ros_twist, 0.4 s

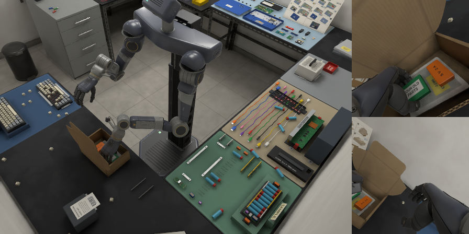R 474 -185 1023, 34 3 -94, 94 9 34, 52, tips 15 14 124, 21 80 125, 4 80 125, -13 81 122, -28 83 109. L 540 47 810, -1 0 -100, -100 0 1, 50, tips 16 -12 124, 21 -77 125, 4 -77 125, -13 -76 122, -28 -73 109. Base. Camera 937 832 2075, -51 -42 -75, -67 75 3

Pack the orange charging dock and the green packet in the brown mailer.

right_twist: {linear: {x: 0.000, y: 0.000, z: 0.000}, angular: {x: 0.00, y: 0.00, z: 0.00}}
right_gripper: {position: 0.052}
right_thumb: {thumb_x: 0.000, thumb_y: 0.000, thumb_z: 0.000}
right_index: {index_x: 0.000, index_y: 0.000, index_z: 0.000}
right_middle: {middle_x: 0.000, middle_y: 0.000, middle_z: 0.000}
right_ring: {ring_x: 0.000, ring_y: 0.000, ring_z: 0.000}
right_little: {little_x: 0.000, little_y: 0.000, little_z: 0.000}
left_twist: {linear: {x: -0.001, y: -0.001, z: -0.001}, angular: {x: 0.00, y: 0.00, z: 0.00}}
left_gripper: {position: 0.059}
left_thumb: {thumb_x: 0.000, thumb_y: 0.022, thumb_z: 0.000}
left_index: {index_x: 0.000, index_y: -0.017, index_z: 0.000}
left_middle: {middle_x: 0.000, middle_y: -0.016, middle_z: 0.000}
left_ring: {ring_x: 0.000, ring_y: -0.018, ring_z: 0.000}
left_little: {little_x: 0.000, little_y: -0.014, little_z: 0.000}
cmd_vel: {linear: {x: 0.000, y: 0.000}, angular: {z: 0.000}}
